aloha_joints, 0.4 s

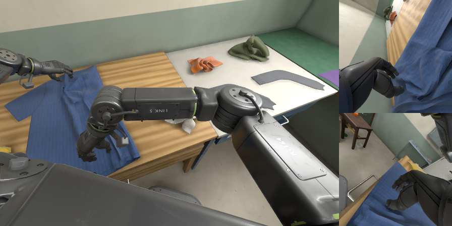R joints 78 -18 -88 94 -87 61 156, 198 262 232, 0 0 -100, -67 75 0, 30, tips 13 18 104, 18 60 105, 3 61 105, -11 61 103, -23 62 92. L joints 35 85 -40 63 124 -50 -88, 489 637 216, 31 27 -91, -75 65 -6, 29, tips 13 -19 104, 18 -60 105, 3 -60 105, -11 -61 102, -23 -62 92. Torso joints 660. Base. Head 14 54. Camera 123 22 639, 56 14 -82, 25 -97 0
[0.609, 1.482, -0.706, 1.097, 2.172, -0.865, -1.534, 0.36, 0.013, -0.019, 0.104, 0.018, -0.060, 0.105, 0.003, -0.060, 0.105, -0.011, -0.061, 0.102, -0.023, -0.062, 0.092, 1.368, -0.317, -1.538, 1.633, -1.516, 1.071, 2.727, 0.38, 0.013, 0.018, 0.104, 0.018, 0.060, 0.105, 0.003, 0.061, 0.105, -0.011, 0.061, 0.103, -0.023, 0.062, 0.092, 0.660, 0.000, 0.000, 0.000, 0.251, 0.951]

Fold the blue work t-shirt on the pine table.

[0.670, 1.338, -0.671, 0.827, 2.166, -1.068, -1.761, 0.37, 0.013, -0.018, 0.104, 0.018, -0.060, 0.105, 0.003, -0.060, 0.105, -0.010, -0.061, 0.102, -0.023, -0.063, 0.092, 1.369, -0.317, -1.538, 1.635, -1.516, 1.071, 2.728, 0.38, 0.013, 0.018, 0.104, 0.018, 0.060, 0.105, 0.004, 0.062, 0.105, -0.011, 0.061, 0.103, -0.024, 0.062, 0.092, 0.660, 0.000, 0.000, 0.000, 0.251, 0.951]
